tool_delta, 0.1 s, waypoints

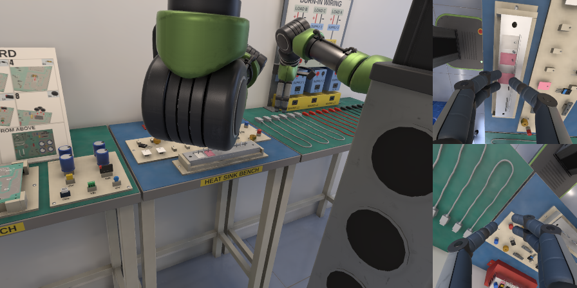R 236 280 898, 0 100 0, -28 0 -96, 23, tips 0 -21 145, 12 20 146, -12 20 146. L 38 331 707, 0 100 0, -48 0 88, 12, tips 0 15 146, 12 -14 147, -12 -14 147. Base. Camera 392, 3 43 90, 100 -7 0

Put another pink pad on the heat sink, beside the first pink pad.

R500500500500500498501t500500500i500500500m500500500 L500500504500500500488t500495499i500504498m500504498 B500500500
